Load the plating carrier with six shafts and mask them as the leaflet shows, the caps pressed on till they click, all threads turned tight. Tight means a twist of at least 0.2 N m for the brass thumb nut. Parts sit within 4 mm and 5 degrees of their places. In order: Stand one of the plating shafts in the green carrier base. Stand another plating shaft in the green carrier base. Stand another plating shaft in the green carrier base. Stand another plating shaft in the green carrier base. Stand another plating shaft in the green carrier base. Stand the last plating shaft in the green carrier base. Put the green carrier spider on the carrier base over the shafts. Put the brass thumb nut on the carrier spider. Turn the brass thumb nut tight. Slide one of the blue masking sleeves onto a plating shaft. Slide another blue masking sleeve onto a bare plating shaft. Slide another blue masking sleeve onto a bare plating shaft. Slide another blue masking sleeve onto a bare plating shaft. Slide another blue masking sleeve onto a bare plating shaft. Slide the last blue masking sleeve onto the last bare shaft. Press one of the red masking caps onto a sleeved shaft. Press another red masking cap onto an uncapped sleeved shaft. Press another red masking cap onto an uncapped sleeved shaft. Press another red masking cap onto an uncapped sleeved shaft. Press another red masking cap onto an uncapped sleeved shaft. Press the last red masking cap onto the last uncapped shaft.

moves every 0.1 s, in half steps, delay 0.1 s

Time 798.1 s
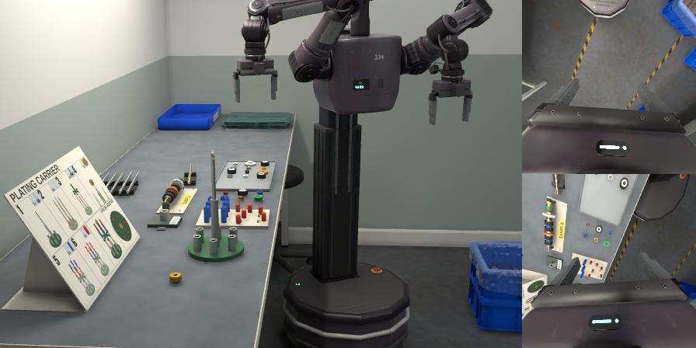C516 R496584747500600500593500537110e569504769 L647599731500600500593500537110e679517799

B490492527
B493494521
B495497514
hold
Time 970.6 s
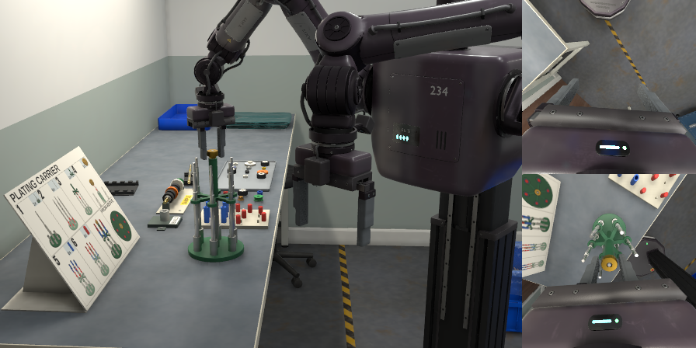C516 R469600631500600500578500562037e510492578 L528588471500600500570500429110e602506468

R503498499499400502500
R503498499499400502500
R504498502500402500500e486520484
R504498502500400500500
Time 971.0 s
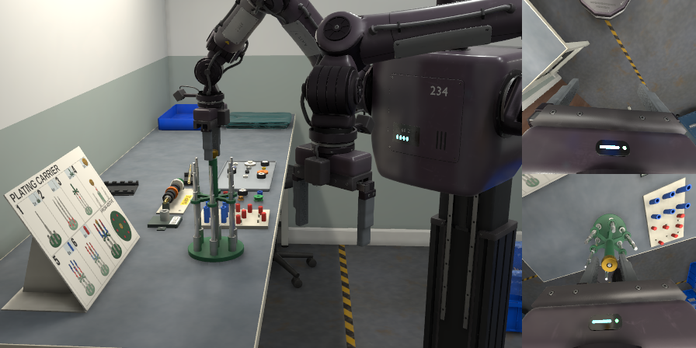C516 R469600631500600500514500599037e507497574 L528588471500600500570500429110e602506468

R502498501500400500500
R502498501500400500500
R503498499500400500500e488520485
R504498500500400500500
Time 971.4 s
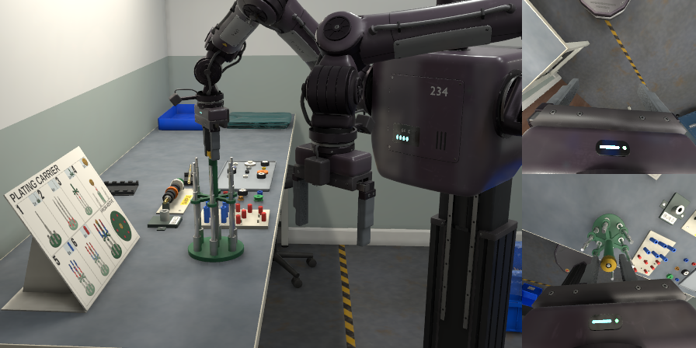C516 R469600631501600500441500581037e504502570 L528588471500600500570500429110e602506468

R504498500499400502500
R504498500500400500500
R504498500500400500500e489520490
R502498501500400500500
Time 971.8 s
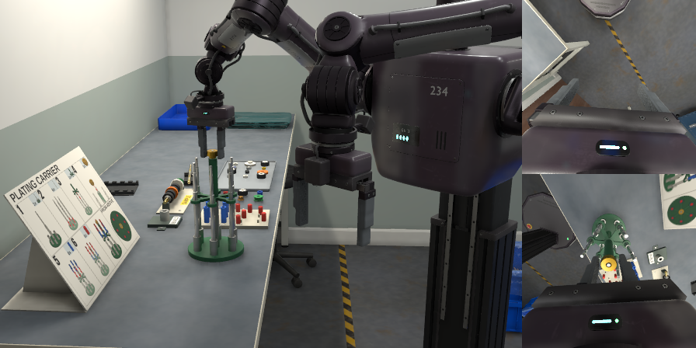C516 R469600631501600501402500518037e501507567 L528588471500600500570500429110e602506468

R502498501500408500463e500500500
R503500499500444500500
R504498500500480500500e505492503
hold
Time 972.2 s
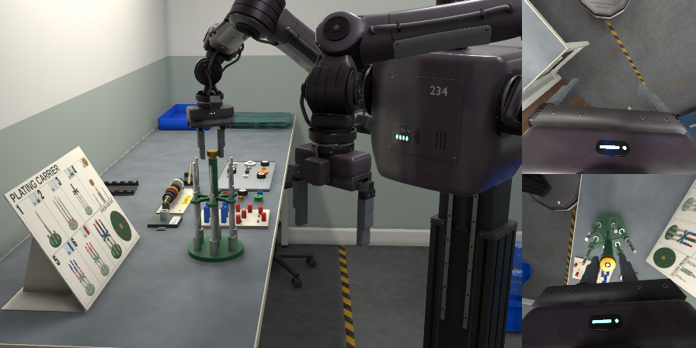C516 R469600631500600501406500465037e501507567 L528588471500600500570500429110e602506468

hold
hold
hold
hold
R501500498499540502500
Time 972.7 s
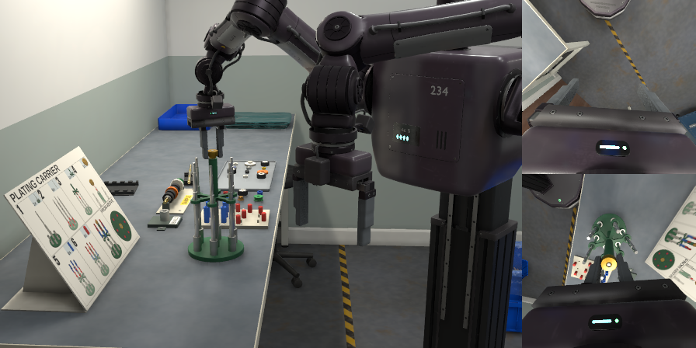C516 R469599631500600501407501464027e501506568 L528588471500600500570500429110e602506468

R501500498499580502500
R501500498500594500500
R500500500500594500500e514476512
R500500500499594502500
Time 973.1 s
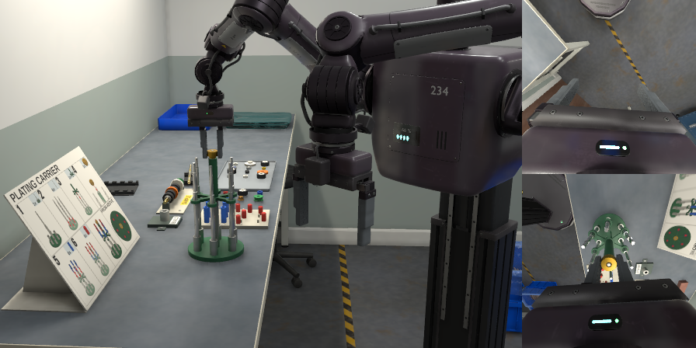C516 R469600631501600500402501519027e503502570 L528588471500600500570500429110e602506468

R500500500499596502500
R500500500500596500500
R500500500500596500500e515478514
R500500500500596500500
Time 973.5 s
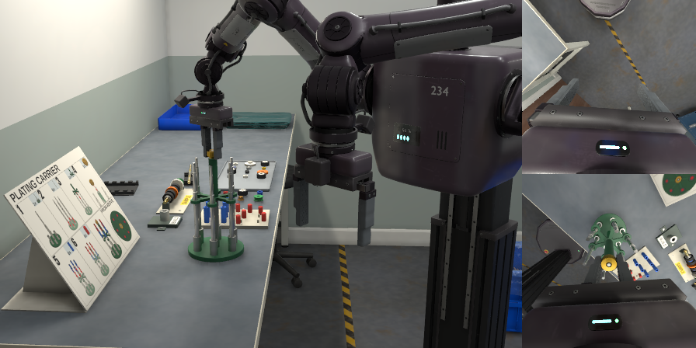C516 R469600631501600500438501579027e506498573 L528588471500600500570500429110e602506468

R500500500502594501500
R500500500502594501500
R500500500499596502500e518476518
R500500500499596502500
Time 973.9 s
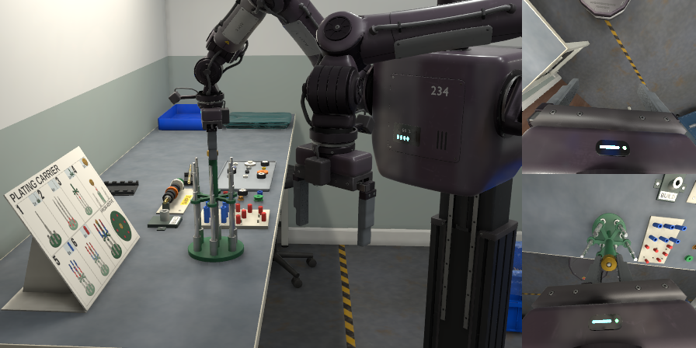C516 R469600631501600500505500600027e509493577 L528588471500600500570500429110e602506468

R502500501502594501500
R502500501502584501500
R502500501500572500500e515484519
R502500501500566500500
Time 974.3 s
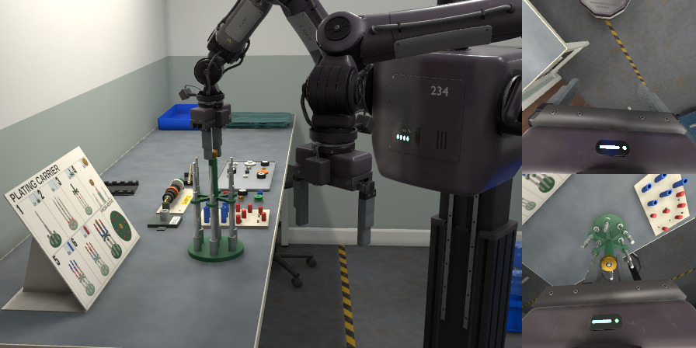C516 R469600631500600500565500576027e513490581 L528588471500600500570500429110e602506468

R502500501499566502500
R502500501499566502500
R503498499500564500500
R503498499500548500500
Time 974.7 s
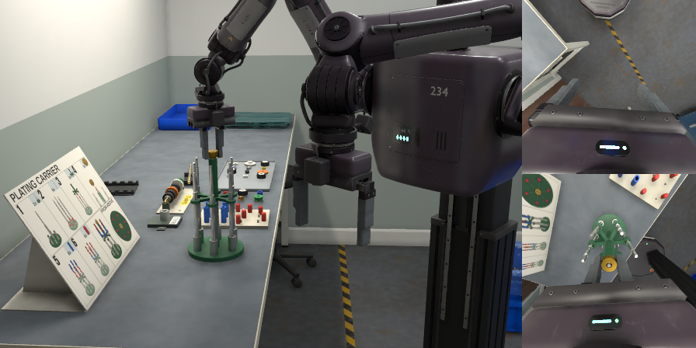C516 R469600631500600500593500536026e515487584 L528588471500600500570500429110e602506468

R504498497500532500500
R503498499500492500500
hold
hold
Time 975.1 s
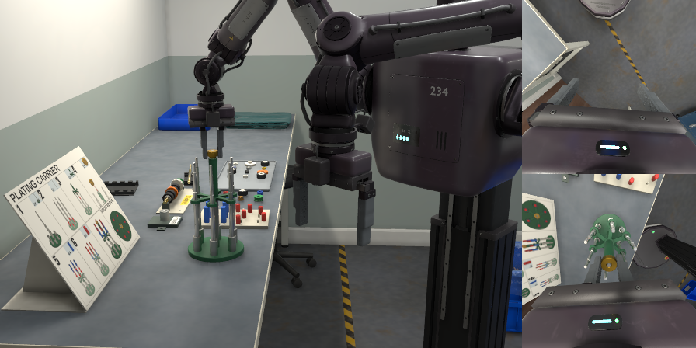C516 R469600631500600500596500526026e515487584 L528588471500600500570500429110e602506468

hold
hold
R502498501500526500500
R503498499500552500500
R503498499499562502500
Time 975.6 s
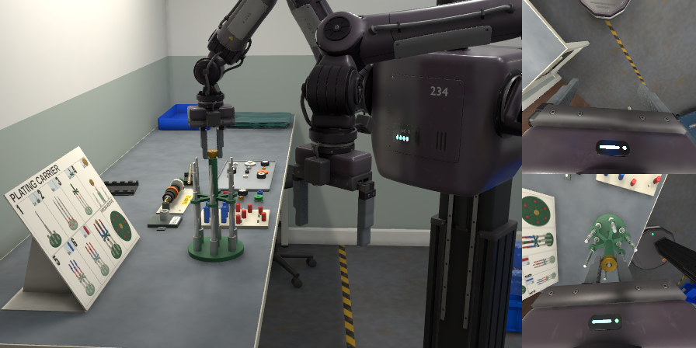C516 R469600631500600500599500515027e516487585 L528588471500600500570500429110e602506468

R503498499499558502500
R503498499500550500500
R502498501500540500500
R502498501500522500500
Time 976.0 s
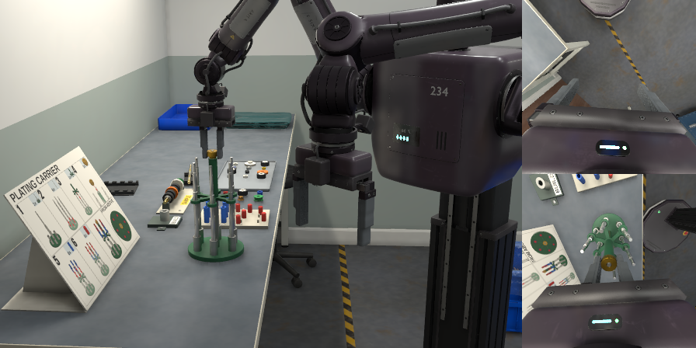C516 R469600631500600499597500475026e518485588 L528588471500600500570500429110e602506468

hold
hold
R502498501500504500514
hold
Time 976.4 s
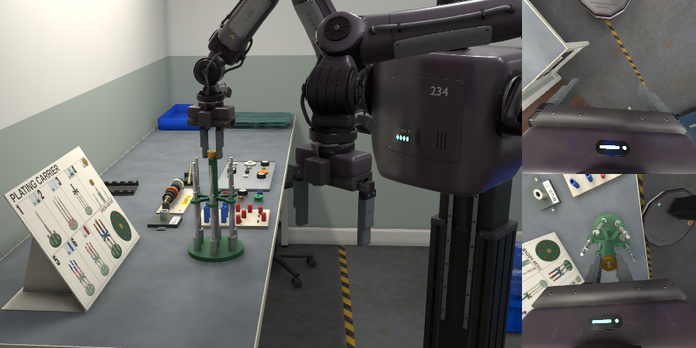C516 R469600631500600499595500470026e518485588 L528588471500600500570500429110e602506468

hold
hold
hold
hold
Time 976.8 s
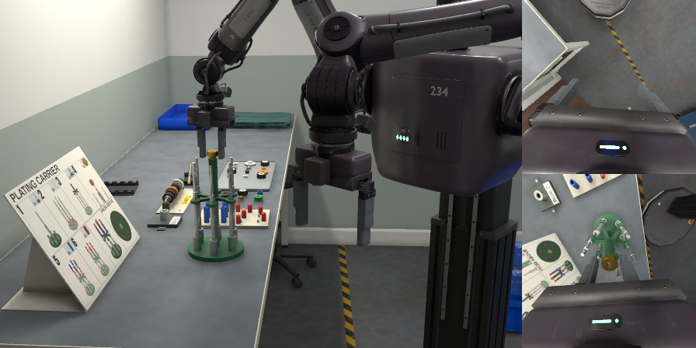C516 R469600631500600499595500469040e518485588 L527588471500600500570500429110e602506468

hold
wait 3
R504500500
Re503498504
hold
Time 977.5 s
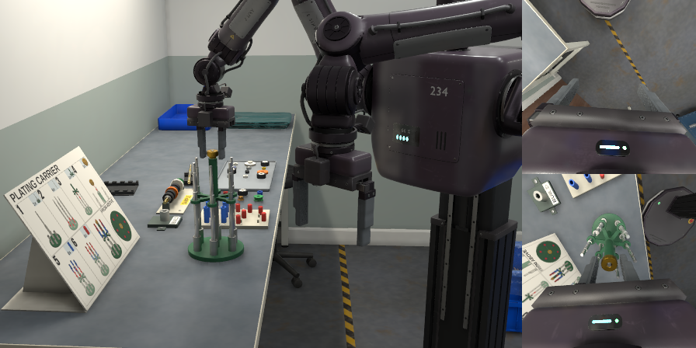C516 R469600631500600499595500468040e518485589 L528588471500600500570500429110e602506468

hold
hold
R503488499
R504476502e505500482
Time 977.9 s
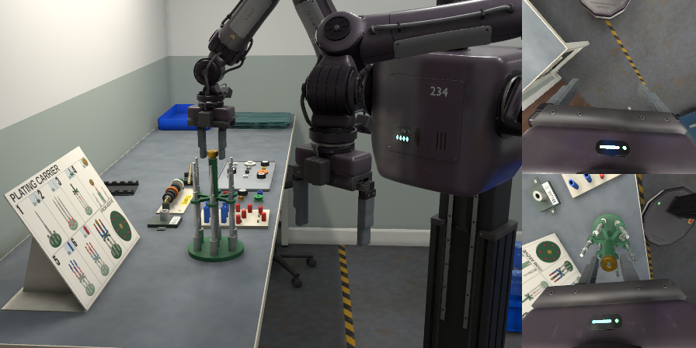C516 R469599631500600499595500468040e519484589 L528588471500600500570500429110e602506468

R503470511502496501500e500504478
R504472522502492501486e497504492
R505486543500486500500e485506512
R505504564500482500500
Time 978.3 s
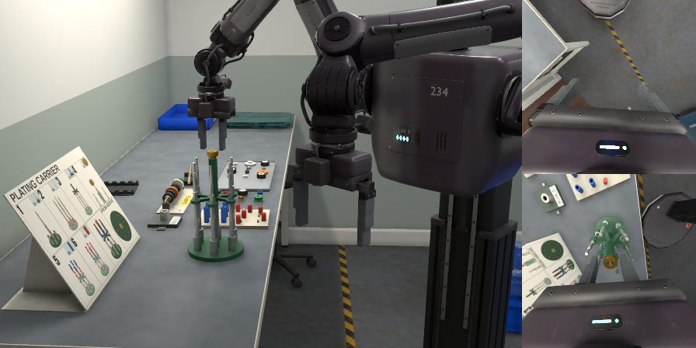C516 R470594636500600500597500474040e518485587 L528588471500600500570500429110e602506468

R507526582500476500500
R506540593500472500500
R507550591500470500500
R506556584502470501500
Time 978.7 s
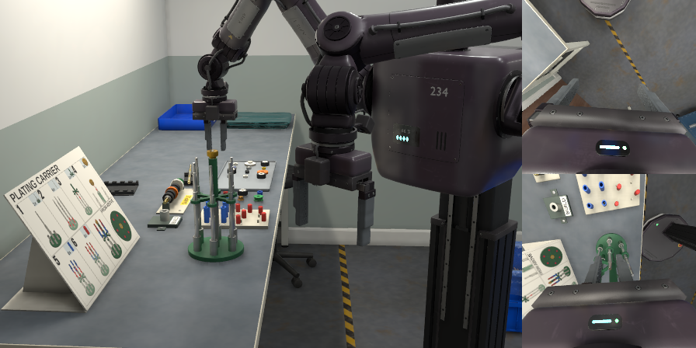C516 R470603655500600499600500495026e506491599 L527588471500600500570500429110e602506468

R505568573501470503500
R506578562501470503500
R506586550502470501500
R505592543502470501500
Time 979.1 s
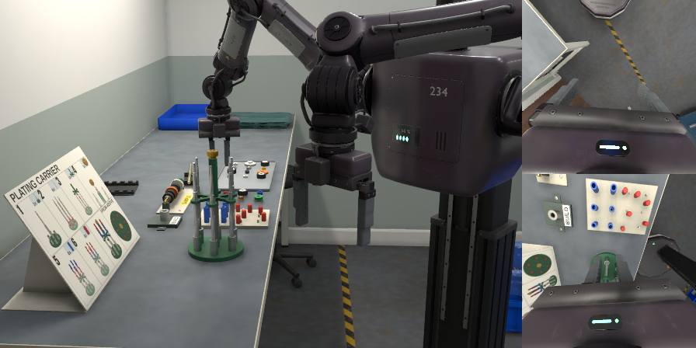C516 R471620670500600500598500518026e495503613 L528588471500600500570500429110e602506468

R503590538502474501500
R504580531502478501500
R505564521500486500500
R504546513500492500500
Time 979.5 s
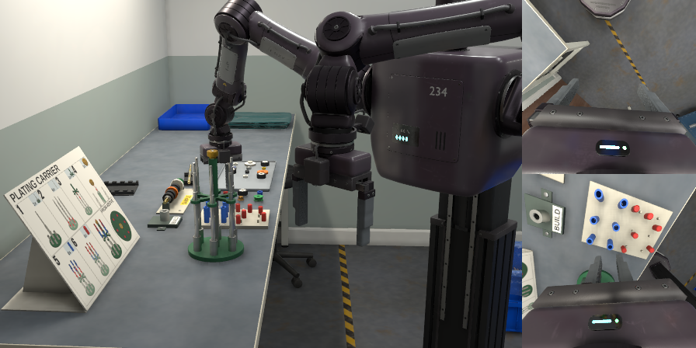C516 R471638677500600500594500534026e489516623 L527588471500600500570500429110e602506468

R502528505501496503500
R502514501
R503504499500500500500
hold
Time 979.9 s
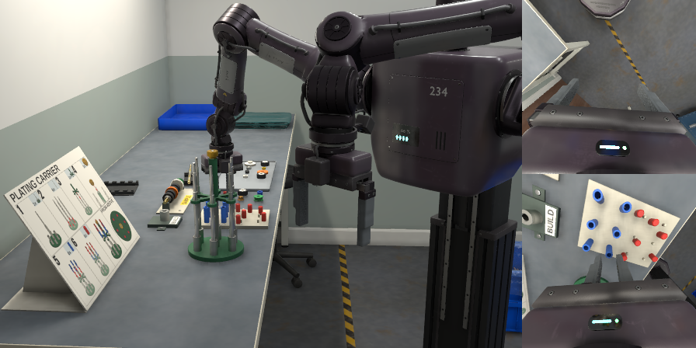C516 R471643677500600500593500536026e488519625 L528588471500600500570500429110e602506468

R503498499
hold
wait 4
R503504499
R503510499
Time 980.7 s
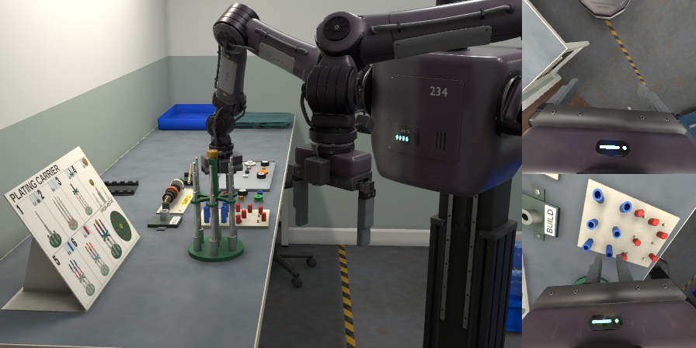C516 R471643677500600500593500536026e488520625 L528588471500600500570500429110e602506468

R503520499
R503526499
R503530499
R503528499
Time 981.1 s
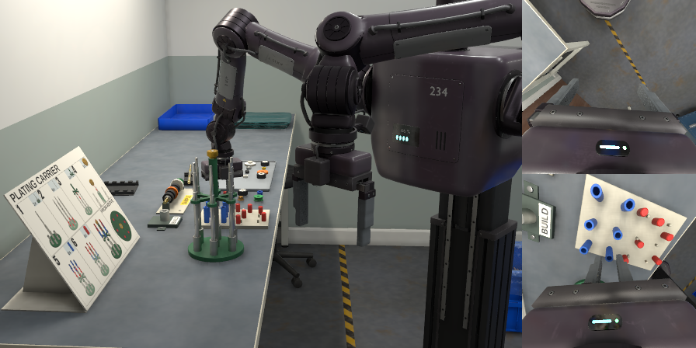C516 R471649677500600500593500536026e488523627 L528588471500600500570500429110e602506468

R503522499
R501514498
hold
hold
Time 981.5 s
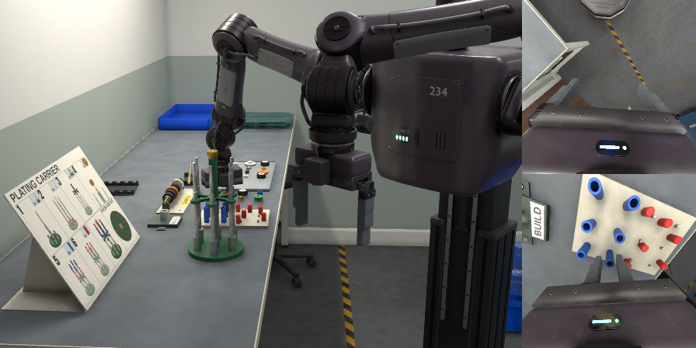C516 R471653677500600500593500536026e487525629 L528588471500600500570500429110e602506468

hold
R504498502500500500474
hold
hold
R503498499
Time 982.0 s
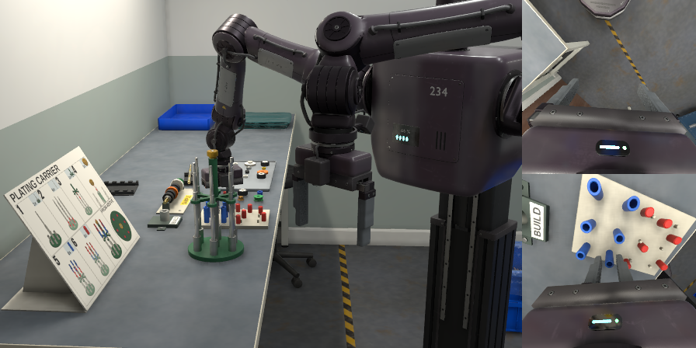C516 R471653677500600500593500536021e487525629 L528588471500600500570500429110e602506468

hold
hold
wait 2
R502488501
R503476499
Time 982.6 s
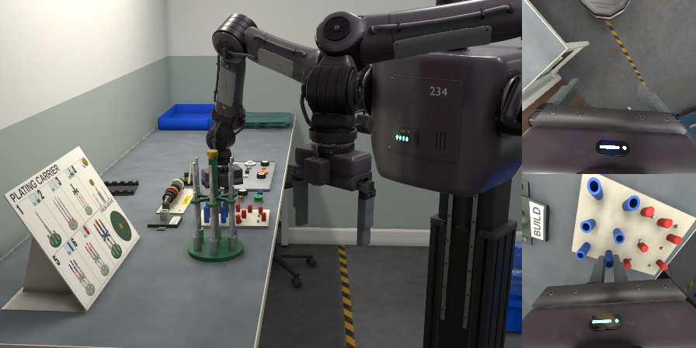C516 R471652677500600500593500536015e487525629 L528588471500600500570500429110e602506468

R500458491500498500500
R498442481500496500500
R495426470500492500500e510448458
R492414460500490500500
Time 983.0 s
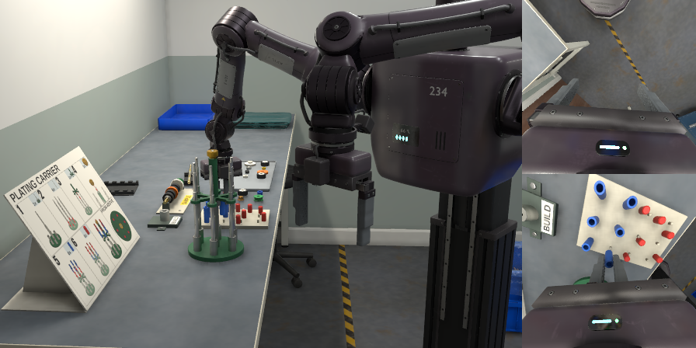C516 R471642674500600500593500538015e488516621 L528588471500600500570500429110e602506468

R488408453500488500500
R490408450500488500500
R487408446498488499500
R485410445498486499500
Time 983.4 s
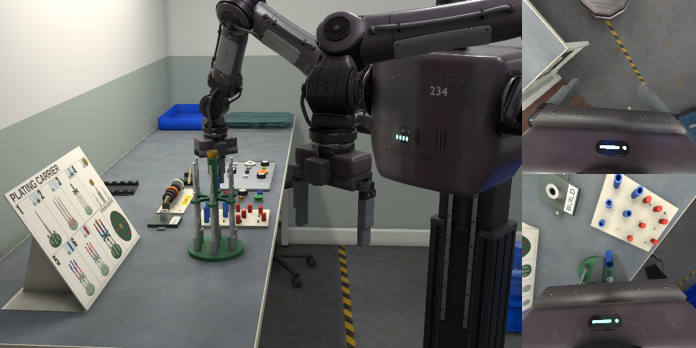C516 R468622664499600501589500546015e494503606 L528588471501600500570500429110e602506468

R486412443500486500500
R486412439500486500500
R485414438498486499500
R485418438498488499500
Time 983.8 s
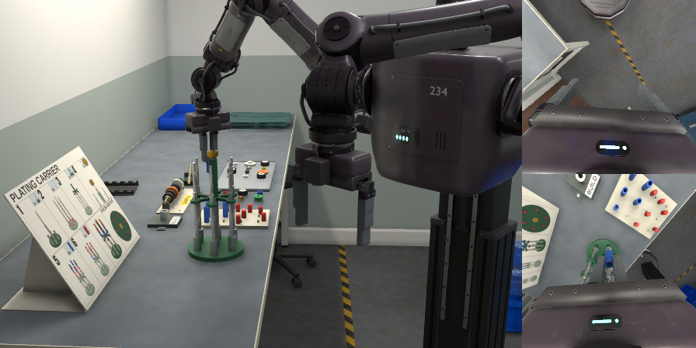C516 R464603650499600501583500555015e504494592 L528588471500600500570500429110e602506468

R485430443500488500500
R488446449500490500500
R492468462498492499500
R496486478
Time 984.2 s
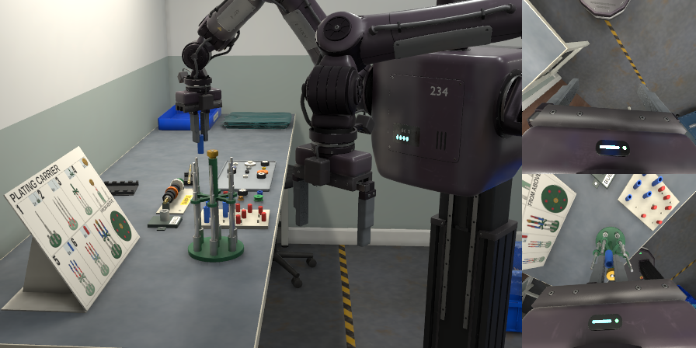C516 R460589638500600501578500562015e511489585 L528588471500600500570500429110e602506468

R498500490499498502500
R501506498
R503506499
R503502499500500500500
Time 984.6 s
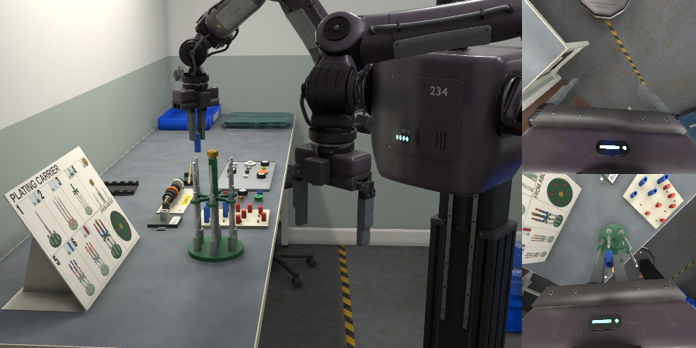C516 R459589636500600500577500563015e511490584 L527588471500600500570500429110e602506468

hold
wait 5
R501500503
R499504506
R498512508
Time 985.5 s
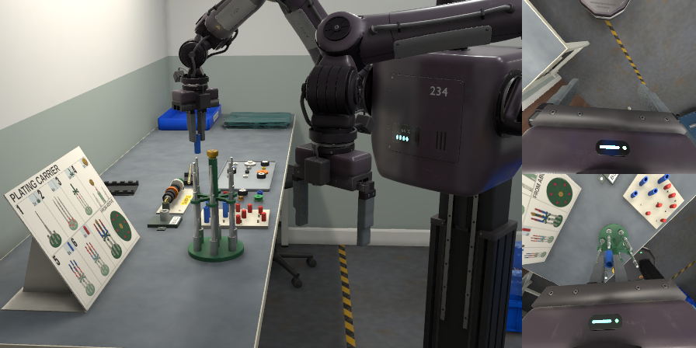C516 R459590637500600500577500563015e510490585 L528588471500600500570500429110e602506468

R499520506
R500530504
R501538503
R502548501e476518508
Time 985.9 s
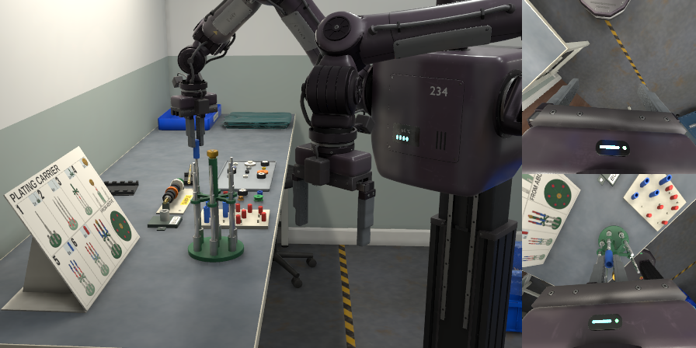C516 R458596638500600500577500563015e506493586 L528588471500600500570500429110e602506468

R503554499e473520509
R504552500e472522506
R504546502e475522505
R502534501
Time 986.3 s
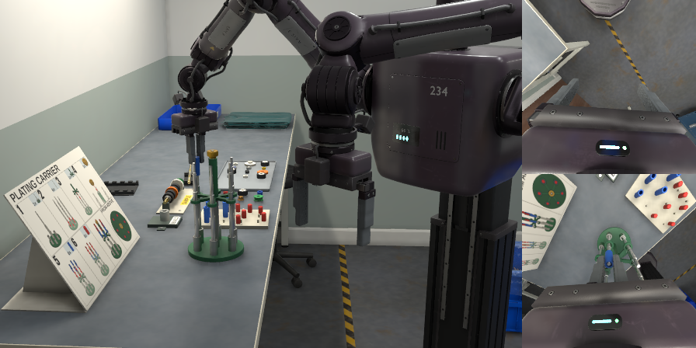C516 R458608638500600500577500563015e501497588 L528588471500600500570500429110e602506468

R503520499500498500511
R503506499
hold
hold
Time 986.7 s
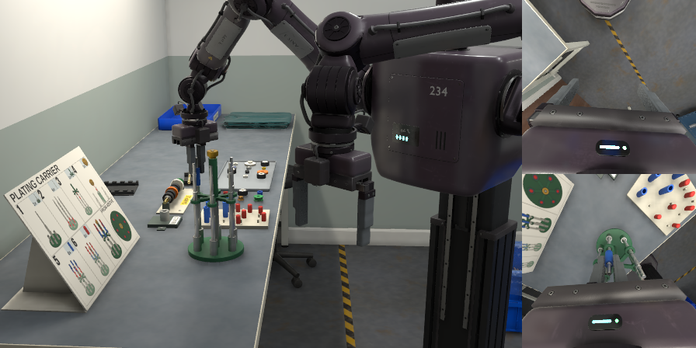C516 R458612638500600500577500564015e499499589 L528588471500600500570500429110e602506468

hold
hold
hold
hold
R504484500
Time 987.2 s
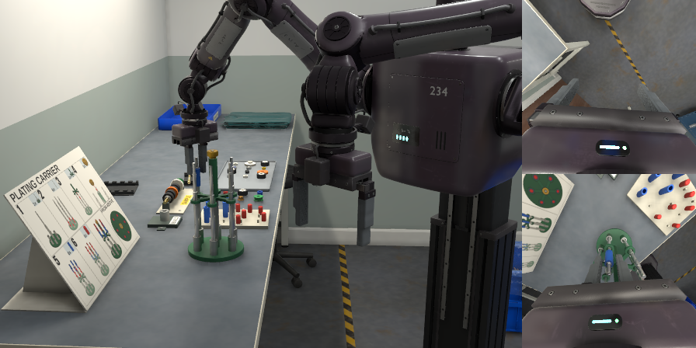C516 R458612638500600500577500564026e499499589 L528588471500600500570500429110e602506468

R504468502
R500452504500502500500
R495446509
R485466524500506500500
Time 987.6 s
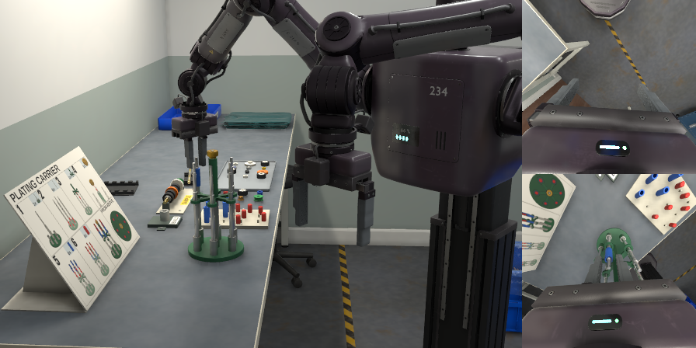C516 R458604639500600500577500563026e503495588 L528588471500600500570500429110e602506468

R473496540500510500500
R471534557500514500500
R476560569500516500500
R494574573499518502500
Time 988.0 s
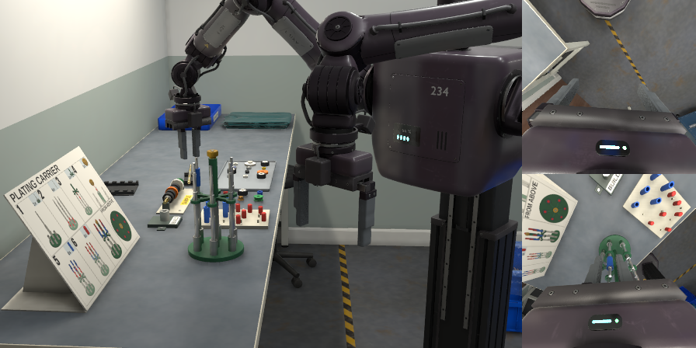C516 R452607649500600500583500556026e496500600 L528588471500600500570500429110e602506468

R512576573501518503500
R527576575502518501500
R531576575502516501500
R530574569501516503500
